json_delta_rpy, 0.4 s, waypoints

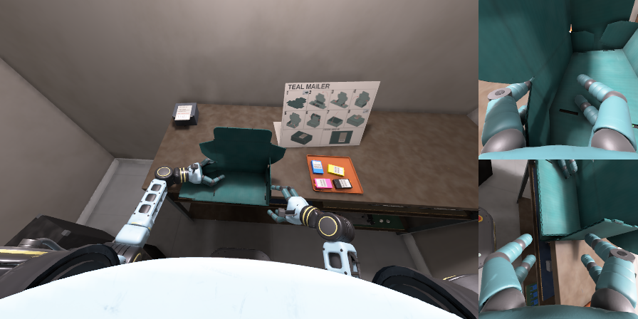R 330 -120 876, 54 50 -68, 81 -9 58, 76, tips 19 -46 131, 19 47 131, -19 46 131, -19 -46 131. L 466 116 837, 34 -90 -26, -93 -29 -22, 54, tips 19 35 131, 19 -35 131, -19 -35 132, -19 35 131. Base. Head 4 56. Camera 117 5 1454, 56 3 -83, 6 -100 0

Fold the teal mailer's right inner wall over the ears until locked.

{"right": {"position": {"x": 30.9, "y": 24.0, "z": -1.3}, "rotation": {"roll": -18.4, "pitch": -6.6, "yaw": 10.5}, "grip": 0.50, "thumb": {"thumb_x": 0.0, "thumb_y": 3.2, "thumb_z": 0.0}, "index": {"index_x": 0.0, "index_y": -3.4, "index_z": -0.1}, "middle": {"middle_x": 0.0, "middle_y": -3.0, "middle_z": 0.1}, "ring": {"ring_x": 0.0, "ring_y": 3.0, "ring_z": 0.1}}, "left": {"position": {"x": -0.2, "y": -1.5, "z": -10.7}, "rotation": {"roll": 1.0, "pitch": -1.1, "yaw": 0.6}, "grip": 0.45, "thumb": {"thumb_x": 0.0, "thumb_y": 0.2, "thumb_z": 0.0}, "index": {"index_x": 0.0, "index_y": 3.7, "index_z": -0.1}, "middle": {"middle_x": 0.0, "middle_y": 0.0, "middle_z": -1.0}, "ring": {"ring_x": 0.0, "ring_y": 16.4, "ring_z": -0.3}}}
